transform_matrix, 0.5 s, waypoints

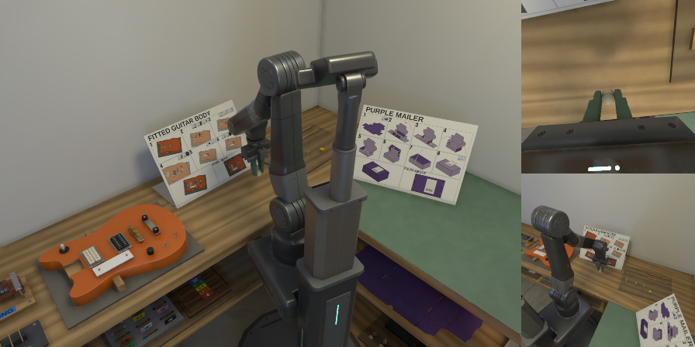R 376 -12 977, 0 -1 -100, 25 -97 1, 21. Base. Camera -783 451 1869, 75 -31 -59, -40 -91 -4
matrix: 0.969 0.246 0.000 0.376 0.246 -0.969 -0.008 -0.012 -0.002 0.008 -1.000 0.977; gripper: 0.021
base: 0.000 0.000 0.000

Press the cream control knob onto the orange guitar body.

matrix: 0.969 0.246 -0.001 0.300 0.246 -0.969 0.000 0.170 -0.001 -0.001 -1.000 0.977; gripper: 0.000
